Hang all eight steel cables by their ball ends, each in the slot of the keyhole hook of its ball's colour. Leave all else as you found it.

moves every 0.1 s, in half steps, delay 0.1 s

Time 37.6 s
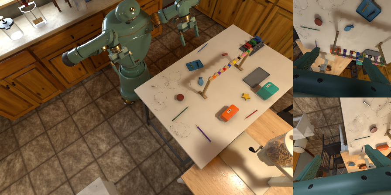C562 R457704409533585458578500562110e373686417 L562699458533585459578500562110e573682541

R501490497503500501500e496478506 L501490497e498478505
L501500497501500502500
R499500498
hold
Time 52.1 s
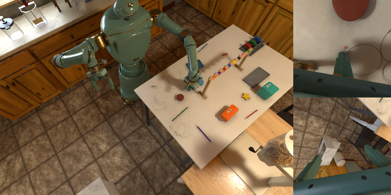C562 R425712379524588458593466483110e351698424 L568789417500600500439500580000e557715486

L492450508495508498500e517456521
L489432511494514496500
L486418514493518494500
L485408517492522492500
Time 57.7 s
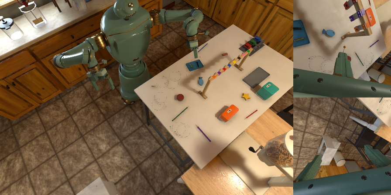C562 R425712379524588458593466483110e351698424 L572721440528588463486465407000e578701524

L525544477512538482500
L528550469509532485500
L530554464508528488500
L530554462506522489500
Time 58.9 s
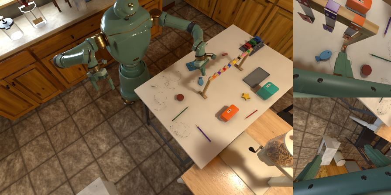C562 R425712379524588458593466483110e351698424 L588747422529588462432491427000e575719512

hold
hold
hold
hold
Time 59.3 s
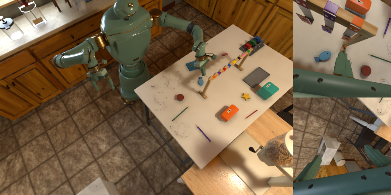C562 R425712379524588458593466483110e351698424 L588747422529588462432490427000e575719512

L504498498
L508500494
L510500492
L511500491
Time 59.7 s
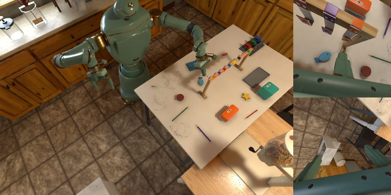C562 R425712379524588458593466483110e351698424 L589747421529588462433490427000e575719511

L511500491
L509498490
L507498491
L508498492
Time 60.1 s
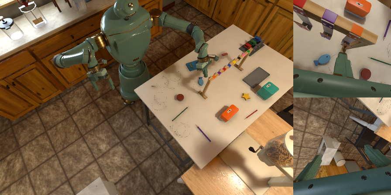C562 R425712379524588458593466483110e351698424 L592748419529588462433490427000e574719509

L506500493
L504502494
L503506497
L500510500
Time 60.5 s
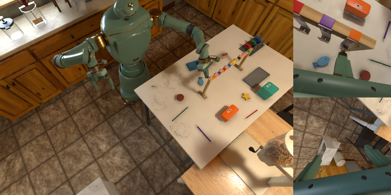C562 R425712379524588458593466483110e351698424 L593748417529588462433491427000e573719507

L499510503
L499508503
hold
hold
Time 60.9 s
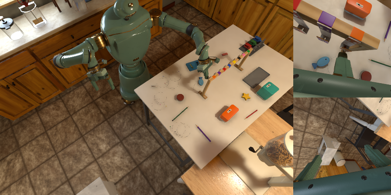C562 R425712379524588458593466483110e351698424 L593750417529588462433490427000e573720508

hold
hold
hold
hold
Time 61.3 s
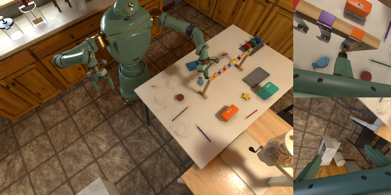C562 R425712379524588458593466483110e351698424 L593751417529588462433491427000e573721508

L500500500500500500513
hold
hold
hold
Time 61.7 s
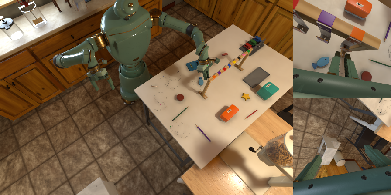C562 R425712379524588458593466483110e351698424 L593751417529588462433491427013e573721507

hold
hold
hold
hold
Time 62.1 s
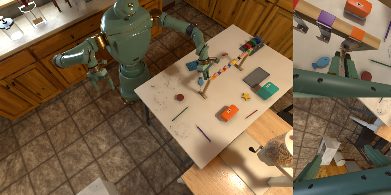C562 R425712379524588458593466483110e351698424 L593751417529588462433491427013e573721507

L492496512
L483492527
L467486546499496503500
L453484560499488507500
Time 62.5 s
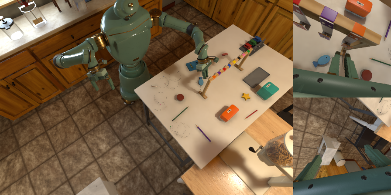C562 R425712379524588458593466483110e351698424 L592750418529588462433491427013e574721510

L451490559497466519500
L452496552494442533500
L457502543494426539500
L461506538494418539500
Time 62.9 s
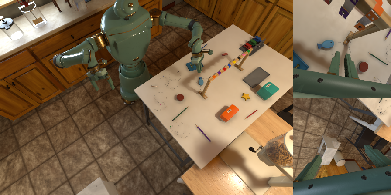C562 R425712379524587458593466483110e351698424 L583748430527589464449482416013e578718519

L461504536494414539500
L461504536496412538500
L461504536499412535500
L461504536502410532500
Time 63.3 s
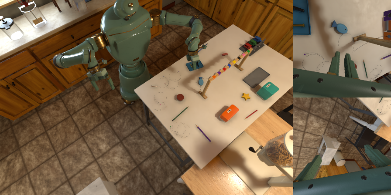C562 R425712379524588458593466483110e351698424 L573749439519595475523471407013e579713521

L462504535503410529500
L462504533504410526500
L462506535505408524500
L462512535507408521500
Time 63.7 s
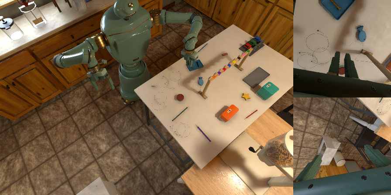C562 R425712379524588458593466483110e351698424 L564750447511598486581483444013e579707523

L467534531509416518500
L473558524510428513500
L482582514506448510500
L490596508505466507500
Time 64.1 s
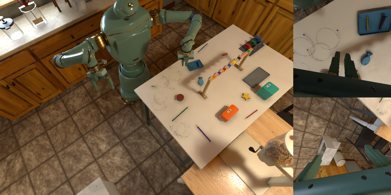C562 R425712379524587458593466483110e351698424 L557758453503600496600497503013e579705523

L497596503503478503500
L498586501501484502500
L498562501499490503500
L500536500
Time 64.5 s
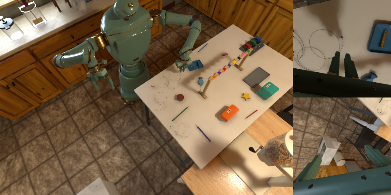C562 R425712379524588458593466483110e351698424 L556779454500600500597500524013e579714522

L500514500500498500500
hold
hold
hold
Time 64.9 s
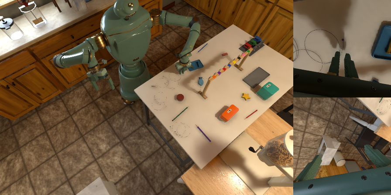C562 R425712379524588458593466483110e351698424 L556784454500600500597500526013e579717522

L499508507500498500500
L499516513500496500500
L500520515500494500500
L499520513
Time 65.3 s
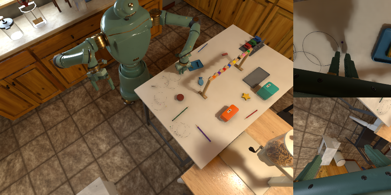C562 R425712379524588458593466483110e351698424 L556786456500600500596500528013e579718523

L499518509500498500500
L499514503
hold
hold
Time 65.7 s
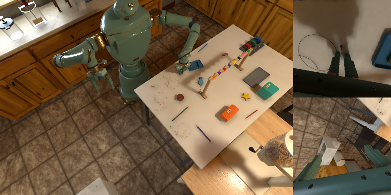C562 R425712380524587458593466483110e351698424 L556789457500600500595500530013e580719524

L500506500500500500497
hold
L500506500500500500497
hold
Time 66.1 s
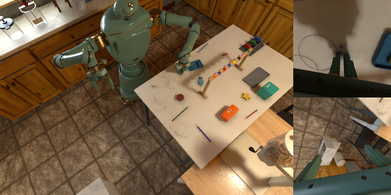C562 R425712379524587458593466483110e351698424 L556789457500600500595500530004e580719524

L501506502500500500497
hold
hold
hold
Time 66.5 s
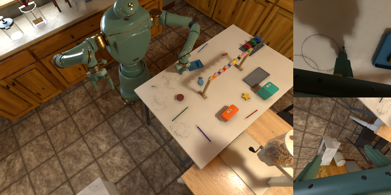C562 R425712379524587458593466483110e351698424 L556789457500600499595500530000e580719524

hold
hold
hold
hold
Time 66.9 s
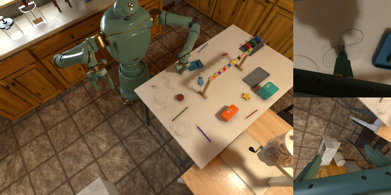C562 R425712379524587458593466483110e351698424 L556789457500600499595500530000e580719524

hold
hold
hold
hold
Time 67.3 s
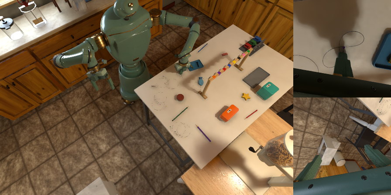C562 R425712379524587458593466483110e351698424 L556789457500600499595500530000e580719524

hold
L503498501
L503486501499502498500
L504466498498506496500
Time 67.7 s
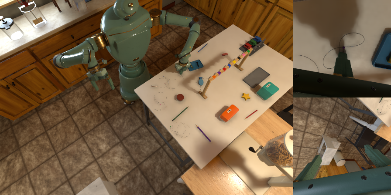C562 R425712379524588458593466483110e351698424 L556789457500600500596500530000e580719524

L506446498497510497500
L509426496494514496500
L513410495493520494500
L514400492492526490500
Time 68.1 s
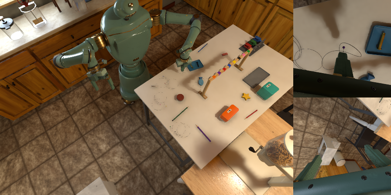C562 R425712379524587458593466483110e351698424 L558775456503600495598498521000e580714526

L514394492491530489500
L514388492490532487500
L514382492490534487500
L511380491489536485500
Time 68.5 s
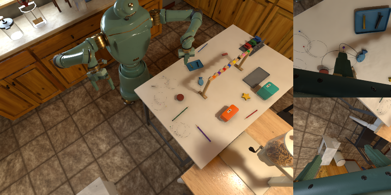C562 R425712379524588458593466483110e351698424 L561751454510599486599490498000e580705529

L511378491491536482500
L510378492492536480500
L510384492492534480500
L508402494493530483500
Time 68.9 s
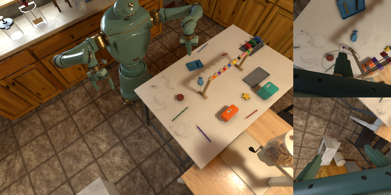C562 R425712379524588458593466483110e351698424 L564723452517595475593476472000e578695530

L507420495495524487500
L505444496496516491500
L503466497497508493500
L500484500498504496500
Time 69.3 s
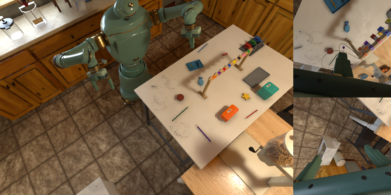C562 R425712379524587458593466483110e351698424 L565708451521593469585467458000e576688529

hold
hold
hold
L500500500
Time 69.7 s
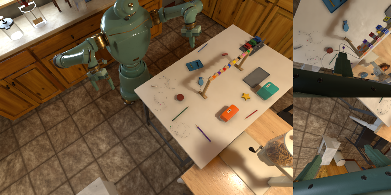C562 R425712379524588458593466483110e351698424 L565707451522592468584466458000e575687529

hold
hold
hold
L501500502501504497500
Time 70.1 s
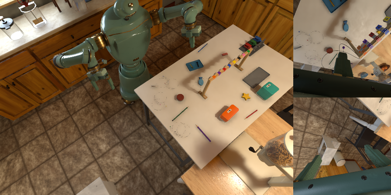C562 R425712379524588458593466483110e351698424 L565707450522592468584466458000e575687529

L504502500502510495500
L509506501503520492500
L512508502506530489500
L515510500508538484500
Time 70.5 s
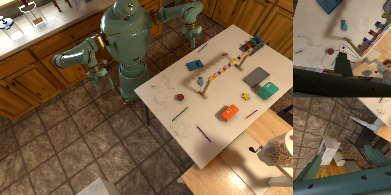C562 R425712379524588458593466483110e351698424 L566708451522592468577463448000e576689529

L519512499509548481500
L523516499512558478500
L528518499514562475500
L528518499515566472500
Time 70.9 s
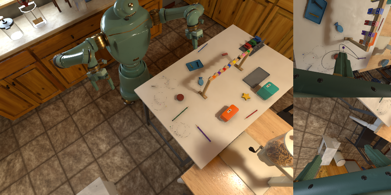C562 R425712379524588458593466483110e351698424 L571711450524591466544459420000e578694529

L528518499516568470500
L528518499516566470500
L528518499516566470500
L529520497516564470500
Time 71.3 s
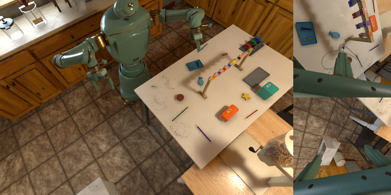C562 R425712379524588458593466483110e351698424 L577715450526590465496465407000e580702529

L530524494516562472500
L530530488515558474500
L532536483514552475500
L531544476511542478500
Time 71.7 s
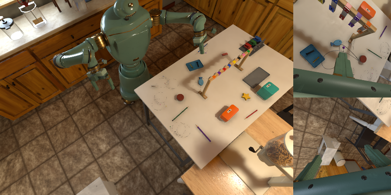C562 R425712379524588458593466483110e351698424 L585722448528589463443484420000e580711528

L532548472508536484500e497540488
L533554465507528486500
L533558460505522487500
L533556458503516492500
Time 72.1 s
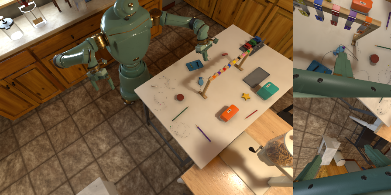C562 R425712379524587458593466483110e351698424 L592734441529588462423498436000e580720524

L531552459502512495500
L528544463500510494500
L524536469500506496500
L518524475500504496500
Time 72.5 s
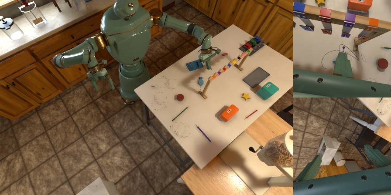C562 R425712379524588458593466483110e351698424 L599745432529588462417503444000e577728519

L512514482
L508506488
L504502494
L501498497500502500500
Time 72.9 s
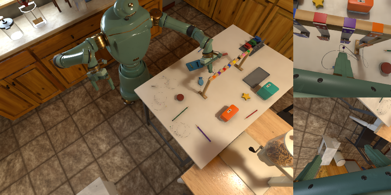C562 R425712379524588458593466483110e351698424 L602748429530588462417504445000e575729515

hold
hold
hold
L501498497
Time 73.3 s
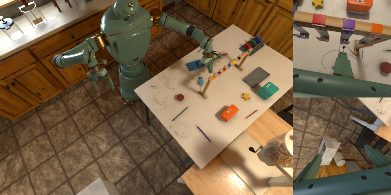C562 R425712379524588458593466483110e351698424 L602748429529588462416504446000e575729515

L504498494
L507498491
L507498491
L506498493
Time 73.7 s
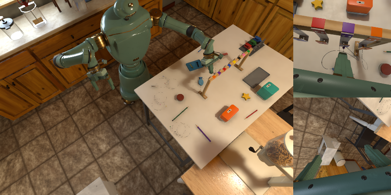C562 R425712379524588458593466483110e351698424 L603748427529588462416504446000e575729513

L506498493
L506500493
L504504494
L503506497
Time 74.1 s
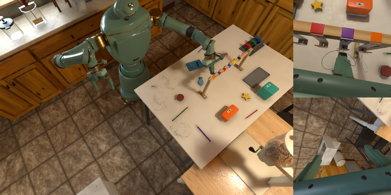C562 R425712379524588458593466483110e351698424 L604749425529588462416504446000e574728511

L500510500
L499510503
L501508502
L500504500
